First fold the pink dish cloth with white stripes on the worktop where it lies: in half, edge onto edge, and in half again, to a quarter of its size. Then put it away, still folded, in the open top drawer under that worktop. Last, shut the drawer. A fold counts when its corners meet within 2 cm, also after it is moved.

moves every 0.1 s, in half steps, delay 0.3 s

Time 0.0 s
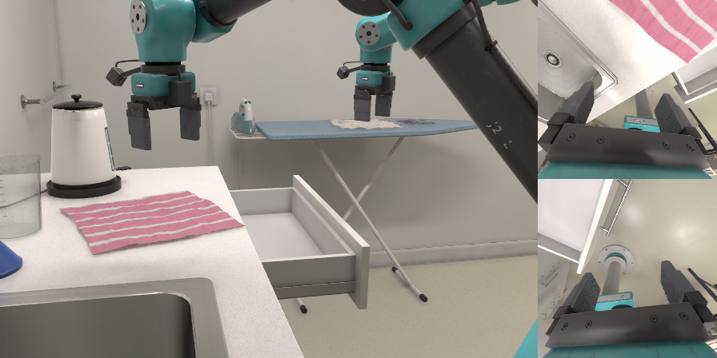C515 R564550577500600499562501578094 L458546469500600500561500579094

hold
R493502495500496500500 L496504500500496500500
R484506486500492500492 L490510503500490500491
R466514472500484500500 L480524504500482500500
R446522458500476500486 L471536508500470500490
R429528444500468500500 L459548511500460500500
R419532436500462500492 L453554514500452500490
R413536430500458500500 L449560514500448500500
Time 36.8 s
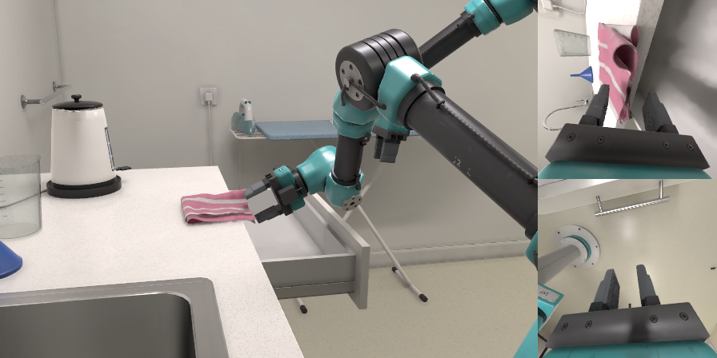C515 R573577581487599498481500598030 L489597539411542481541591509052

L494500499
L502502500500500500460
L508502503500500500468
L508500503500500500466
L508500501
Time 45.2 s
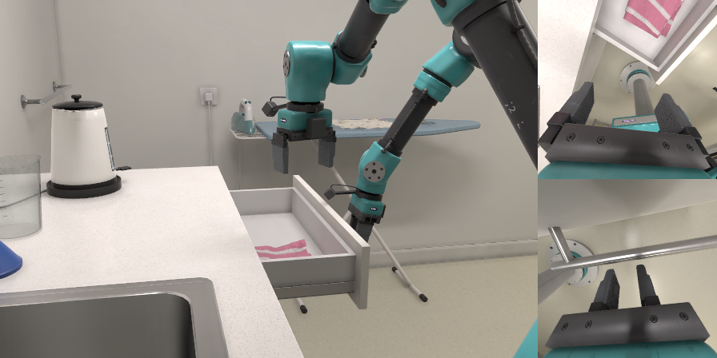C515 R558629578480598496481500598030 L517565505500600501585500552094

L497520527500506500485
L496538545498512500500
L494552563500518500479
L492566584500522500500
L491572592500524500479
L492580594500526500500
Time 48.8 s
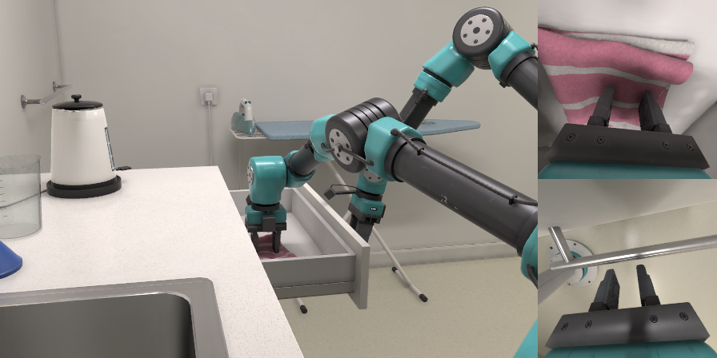C515 R559629578480598496481500598030 L499632562500600500598500519040

L524476469500500500478
L533484458
L538494449500500500486
L538500449
L534502453
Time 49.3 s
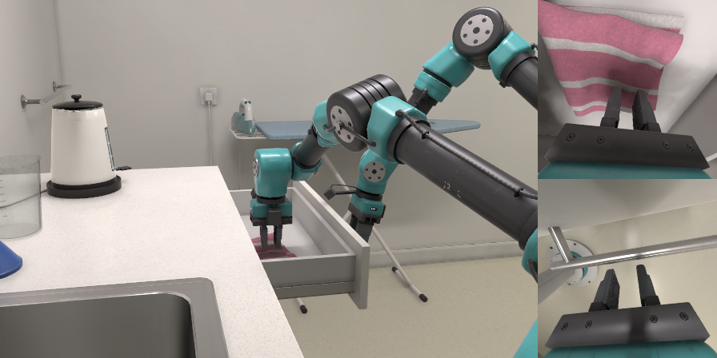C515 R559629578480598496481500598030 L503626557500600500598500519017

L526504463
L517506472
L508508483
L501504492
hold
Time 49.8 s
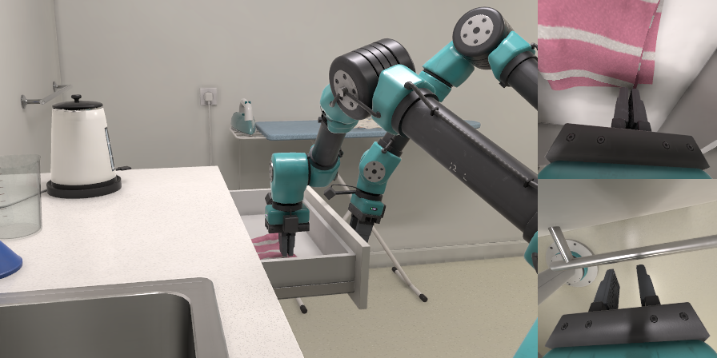C515 R559629578480598496481500598030 L512627544500600500598500519003

L500500500
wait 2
L502506498
L502510498
L501516496
L503520496
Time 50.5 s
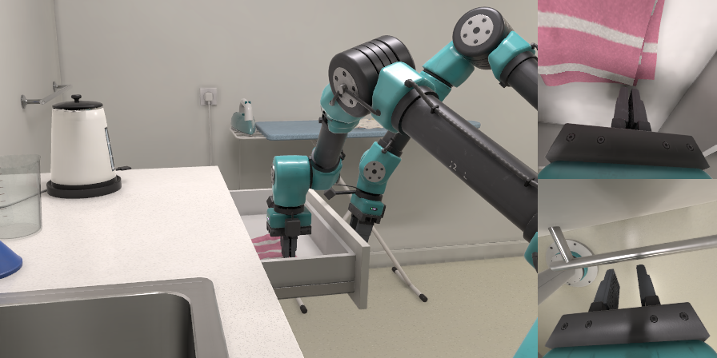C515 R559629578480598496481500598030 L512627543500600500598500519003

L502520498
L502518498
L500512498
L500508500
L502506502500498500500
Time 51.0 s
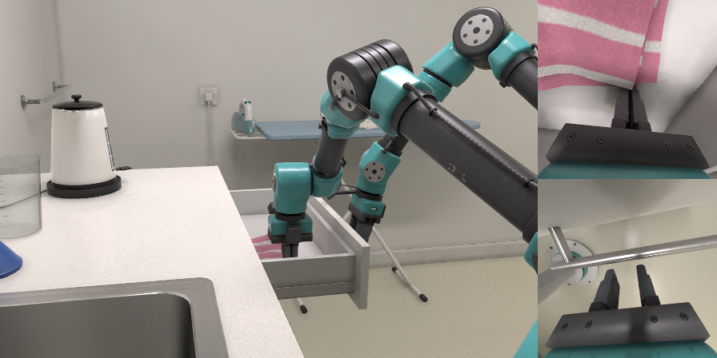C515 R559629578480598496481500598030 L513632542500600500598500519003

L504506501
L506506503498498500500
L511506505498496500500
L511506507500496500500
hold
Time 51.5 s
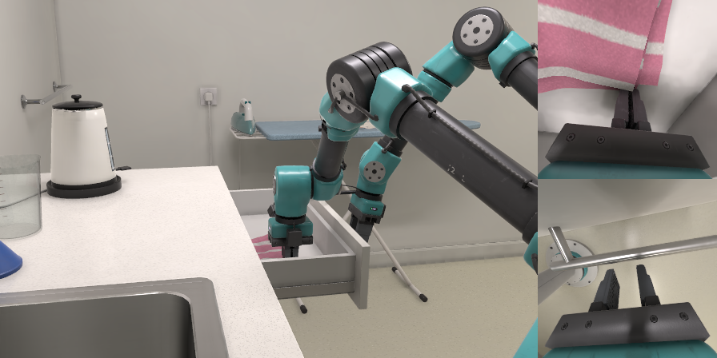C515 R559629578480598496481500598030 L513633542500600501598500520003

L504506501
hold
hold
hold
L502500500
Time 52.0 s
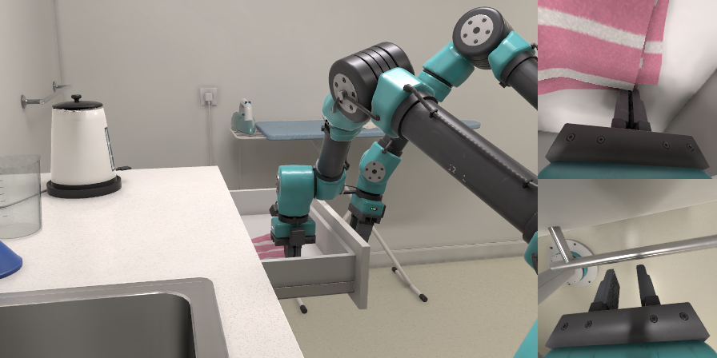C515 R559629578480598496481500598030 L515633543499600501597501522003

L502492500498498498508
L500480500
L498470502500500500513
L496472515
L489478528500500500509
L481488545
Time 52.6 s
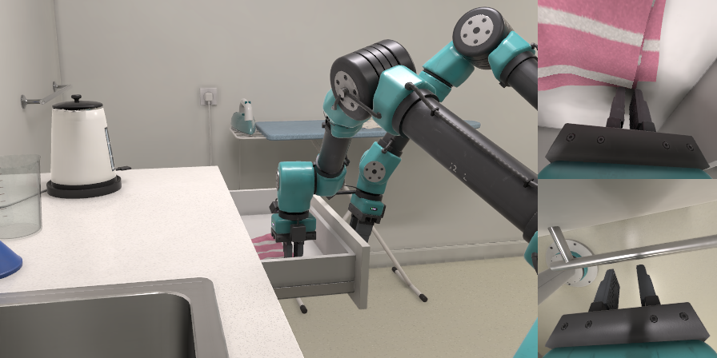C515 R559629578480598496481500598030 L515630543500600500597500523016

L477496555500500500509
L479502555
L482506551
L488514536
L492520519
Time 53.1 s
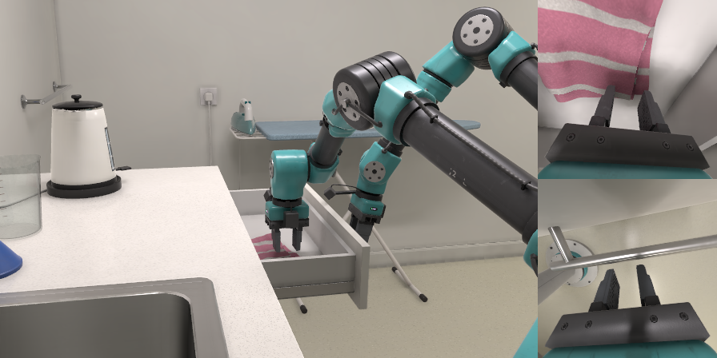C515 R559629578480598496481500598030 L511626554500600500597500523038

L495522507
L498522502
L500516500
L500512500500500500495
L498506500
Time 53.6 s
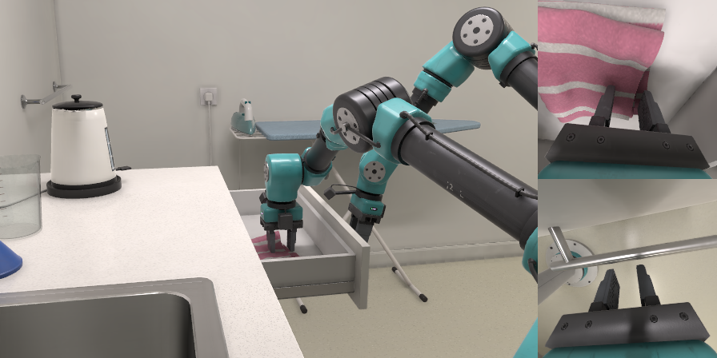C515 R559629578480598496481500598030 L508631560500600500597500523038

L496502499500500500492
hold
L498502498500500500494
L496502499
hold
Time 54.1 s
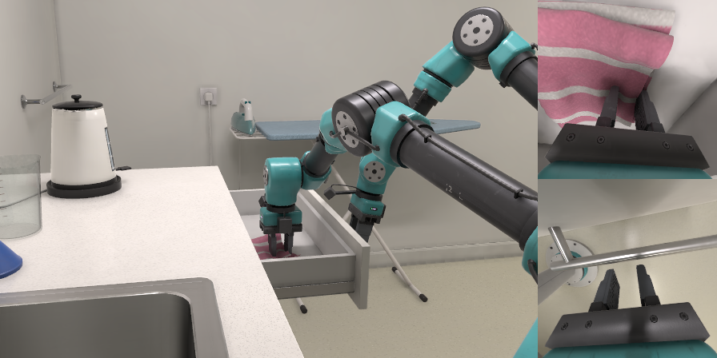C515 R559629578480598496481500598030 L508633560500600500597500523027

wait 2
L500498500
L498494500500500500496
L498494500
L498496498500500500494
L498498498
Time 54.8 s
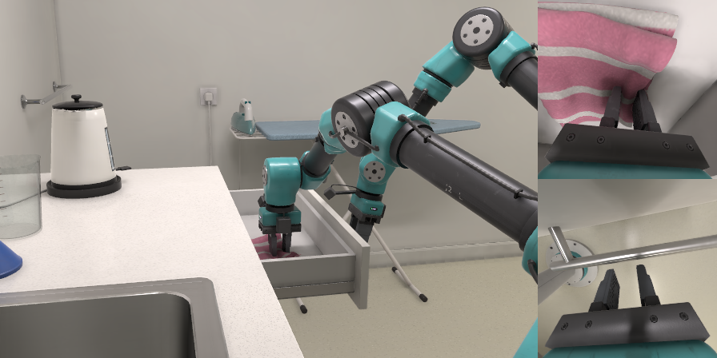C515 R559629578480598496481500598030 L507632560500600500597500523021

L496498499500500500496
hold
L498500500
L498500500500500500497
hold
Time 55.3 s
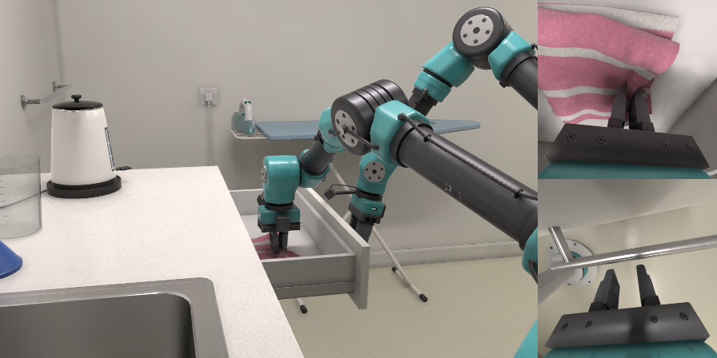C515 R559629578480598496481500598030 L506631560500600500597500523009

L498500498
hold
L500498500
L498494500
L496488500
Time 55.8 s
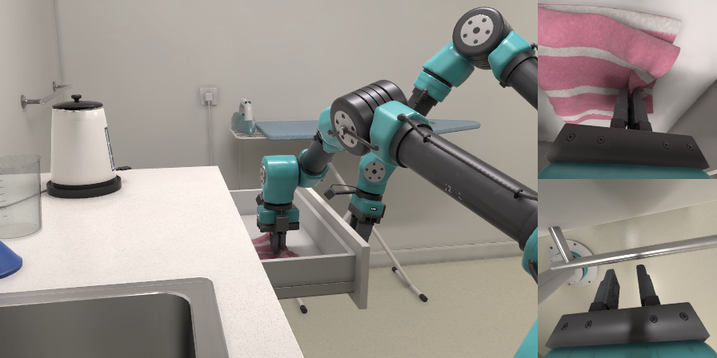C515 R559629578480598496481500598030 L506631560500600500597500523005

L492480501500498500500
L490470503500496500500
L490466501500496500500
L490468501
L490476501500498500500
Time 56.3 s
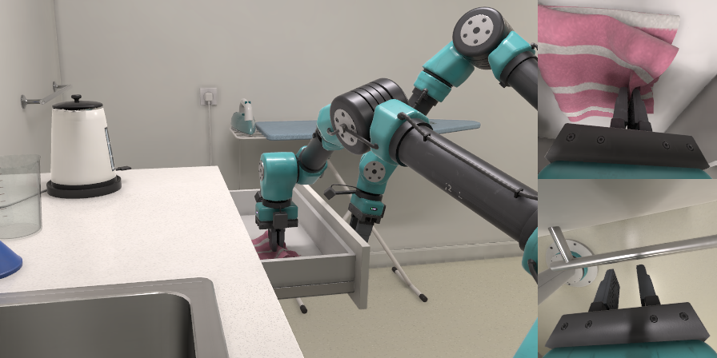C515 R559629578480598496481500598030 L505628560500600500597500524005

L494484501
hold
hold
hold
hold
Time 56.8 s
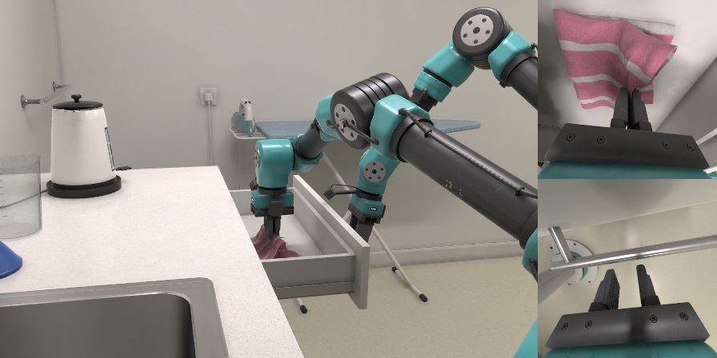C515 R559629578480598496481500598030 L502621560500600500597500526005

L498496500500498500500
L494488499
L488478500500496500500
L486472500500494500500
L484468498500494500500
L482466498500494500500
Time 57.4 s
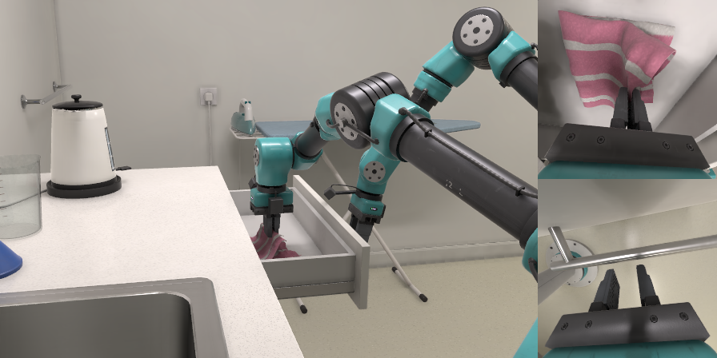C515 R559629578480598496481500598030 L502620560500600500596500527005

L482468498500494500500
L484470500500494500500
L488476500500494500500
L494484499
hold
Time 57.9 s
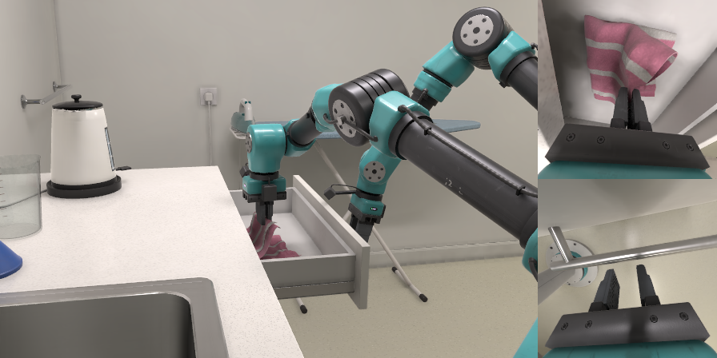C515 R559629578480598496481500598030 L497612560500600500595500532005

hold
hold
hold
hold
hold
L500496502
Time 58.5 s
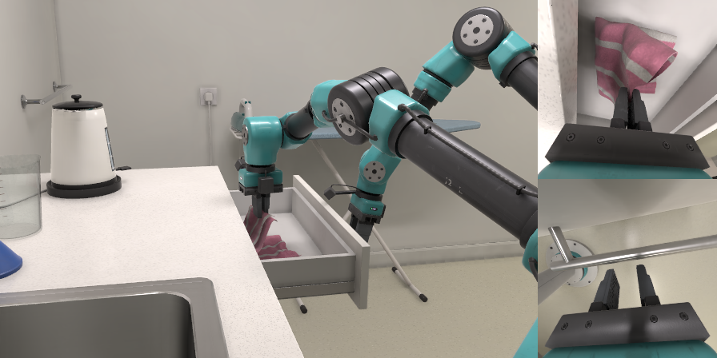C515 R559629578480598496481500598030 L496608560500600500594500534005

L502492502
L504486500
L506484499
L508490501
L510498503
L513508504
L515520504
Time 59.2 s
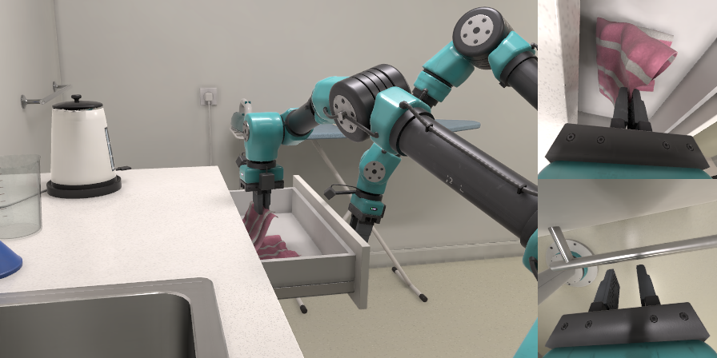C515 R559629578480598496481500598030 L496605560500600500594500534005

L513526504
L513528506
L515534506
L515538506
L513536504
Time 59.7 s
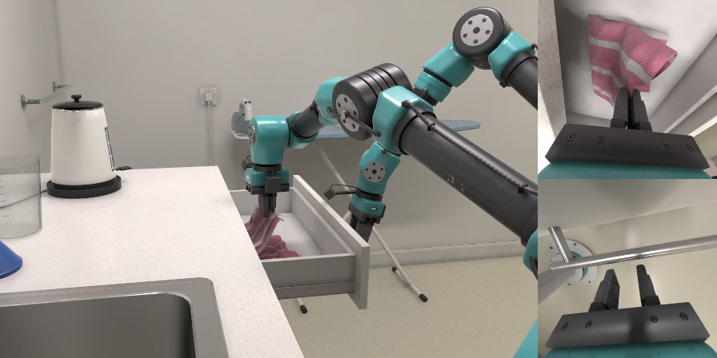C515 R559629578480598496481500598030 L500609561500600500594500534005

L513534504
L511528505
L506518503
L502506502
hold
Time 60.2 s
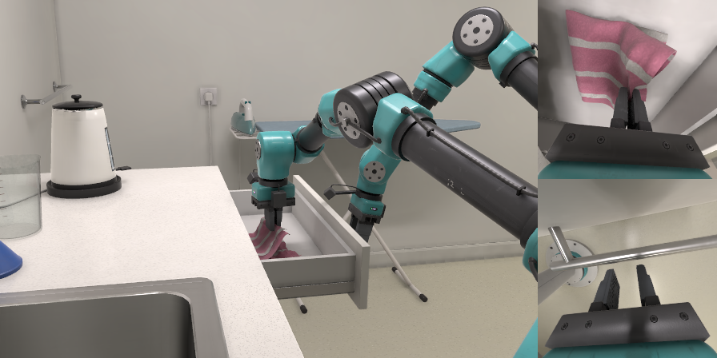C515 R559629578480598496481500598030 L504618562500600500594500534005

L500500500
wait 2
L500498500
L502494502
L504492503
L506496503
L508506503
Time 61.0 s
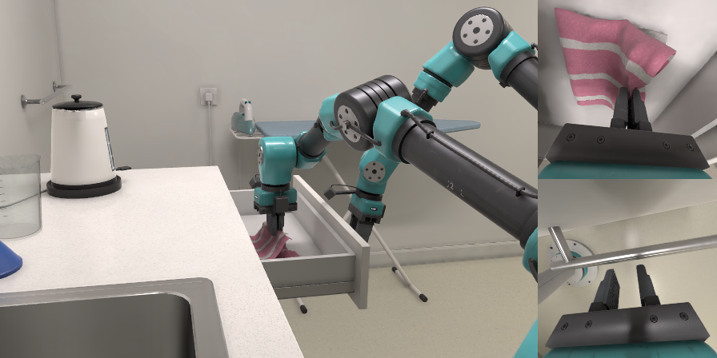C515 R559629578480598496481500598030 L505620563500600500594500534005

L511518505
L511526507
L511528505
L510530503
L508526503
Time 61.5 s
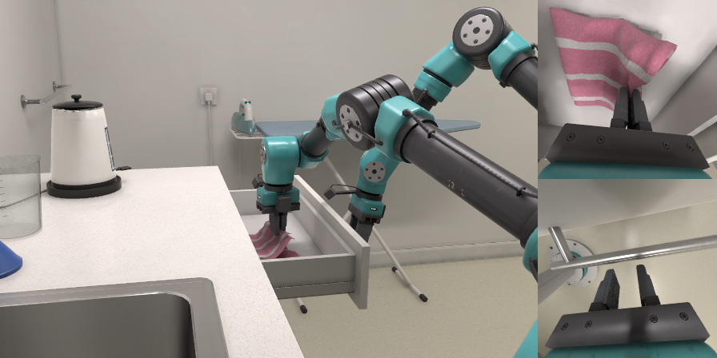C515 R559629578480598496481500598030 L507621564500600500594500534005

L506518501
L504512501
hold
hold
L500500500
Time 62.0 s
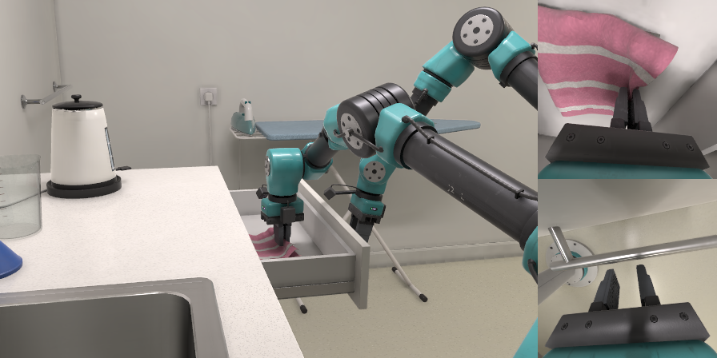C515 R559629578480598496481500598030 L509628565500600500594500534005

hold
L500500500500500500510
L500498500
L500496500500500500517
L500494500
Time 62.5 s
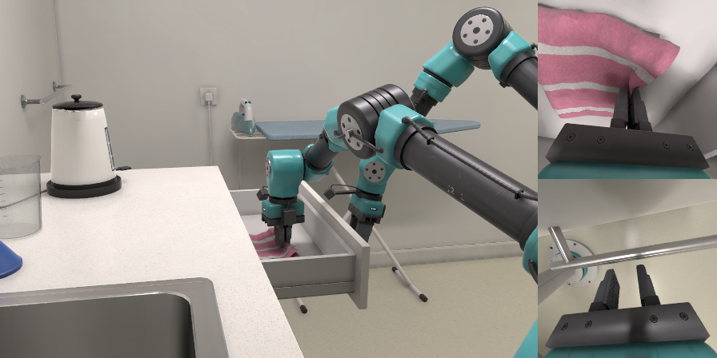C515 R559629578480598496481500598030 L509629565500600500594500534011

L500492500
L500488500
L502482500500500500506
L504472500
L504464498
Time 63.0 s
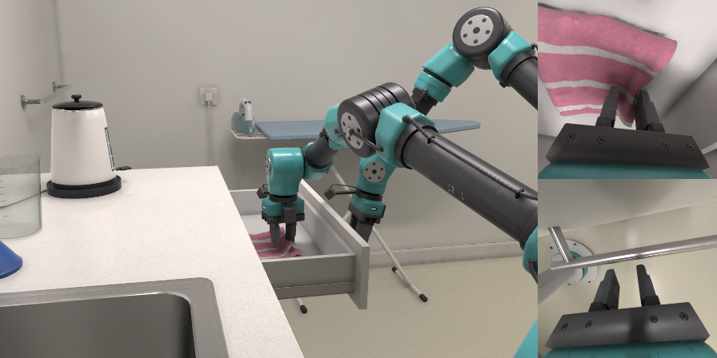C515 R559629578480598496481500598030 L509627565500600500594500534028

L504466485
L504474467
L503484445
L503496429
L502502423
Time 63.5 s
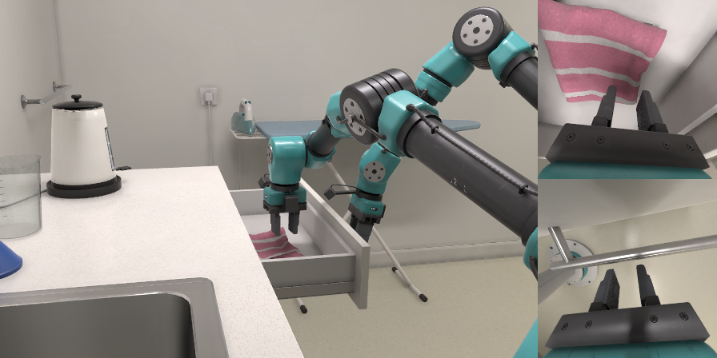C515 R559629578480598496481500598030 L510620562500600500594500534034

L503504427
L503502443
L502502466
L500502482
L499500494
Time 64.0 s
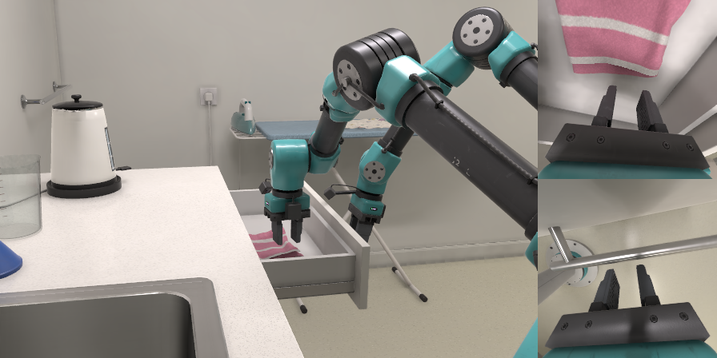C515 R559629578480598496481500598030 L511619544500600500594500534034

hold
hold
L500502514
L498502532500500500490
L497504557500502500500
L496508577500504500484
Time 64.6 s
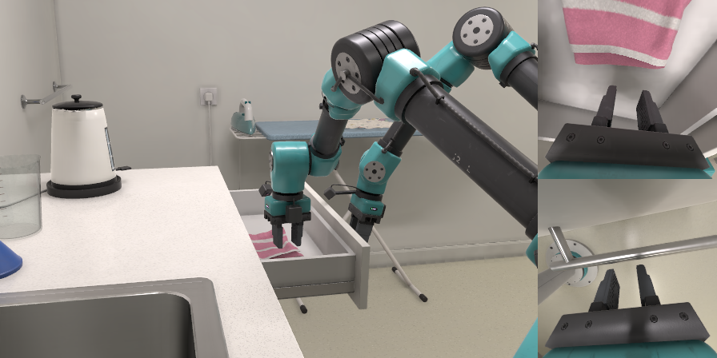C515 R558629578480598496481500598030 L511619541500600500594500534034

L495510591
L494508594500504502493
L494508583
L494508567500502500500
L496508563502502500500
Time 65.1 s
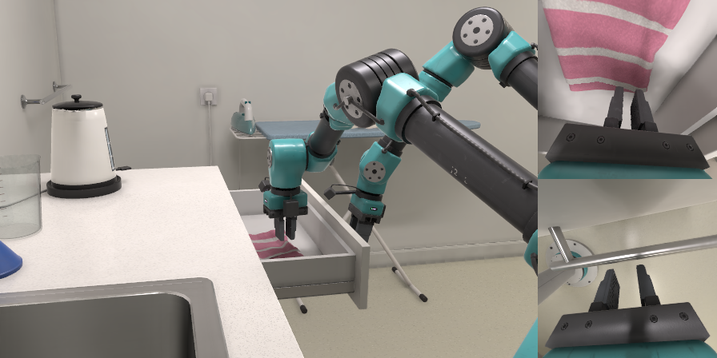C515 R559629578480598496481500598030 L510620557501600500595500533015

L496512563511502505500
L496520561519502510500
L494526545519502510503
L495532527515500508503
L496532513509500505497
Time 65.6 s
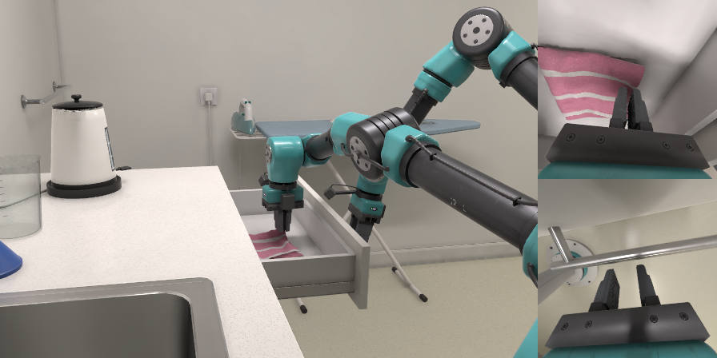C515 R559629578480598496481500598030 L509623577499600502595500530006

L499528504
L498522500
L500516500
L500512500
hold
